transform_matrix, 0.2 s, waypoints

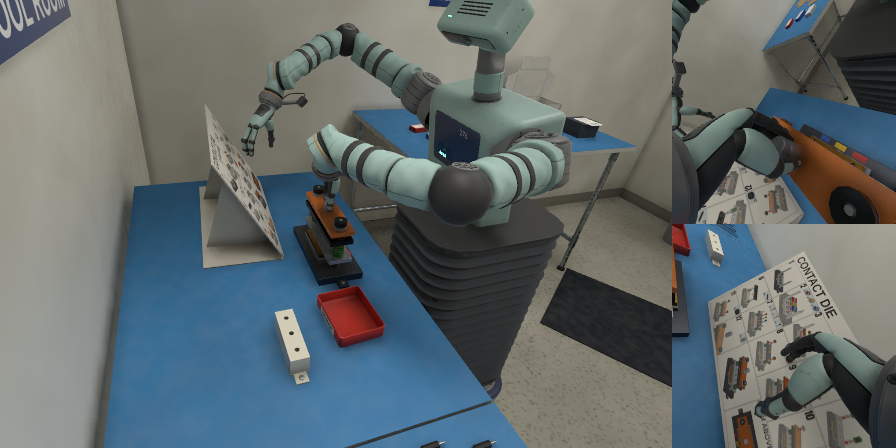R 549 -263 189, 1 0 -100, 82 57 0, 70, tips 12 -2 104, 20 80 105, 6 81 105. L 437 5 149, 0 1 -100, 30 95 1, 18, tips 14 -25 104, 20 -55 105, 5 -55 105. Base. Camera 732 786 619, -32 -78 -53, -94 33 7
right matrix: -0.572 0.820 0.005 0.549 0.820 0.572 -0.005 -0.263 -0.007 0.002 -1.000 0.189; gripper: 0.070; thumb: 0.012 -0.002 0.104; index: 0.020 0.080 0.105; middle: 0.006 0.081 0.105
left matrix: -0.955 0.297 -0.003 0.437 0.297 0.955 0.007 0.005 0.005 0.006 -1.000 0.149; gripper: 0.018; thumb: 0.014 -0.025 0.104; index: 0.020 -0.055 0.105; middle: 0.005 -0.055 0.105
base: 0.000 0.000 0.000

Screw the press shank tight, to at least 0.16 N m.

right matrix: -0.572 0.820 0.005 0.549 0.820 0.572 -0.005 -0.264 -0.007 0.002 -1.000 0.189; index: 0.020 0.081 0.105
left matrix: -0.740 0.673 -0.002 0.436 0.673 0.740 -0.001 0.004 0.001 -0.002 -1.000 0.151; gripper: 0.003; thumb: 0.013 -0.039 0.100; index: 0.019 -0.049 0.103; middle: 0.005 -0.047 0.102
